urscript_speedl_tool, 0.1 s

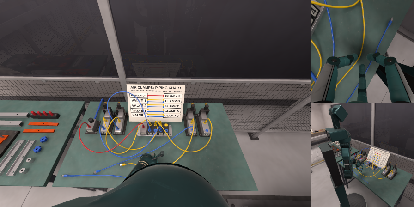R 5 764 166, 38 92 12, -1 14 -99, 27, tips 0 -22 153, 19 11 152, -18 11 153. Base. Head 13 51. Camera 868, 0 78 63, 100 0 0

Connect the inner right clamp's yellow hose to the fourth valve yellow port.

speedl(in_tool([-0.034, 0.003, 0.002, 0.00, -0.04, 0.00]), a=5)
rq_move(208)
set_thumb([0.000, 0.000, 0.000])
set_index([0.000, 0.000, 0.000])
set_middle([0.000, 0.000, 0.000])
set_base([0.000, 0.000, 0.00])
set_head([0.00, 0.00])
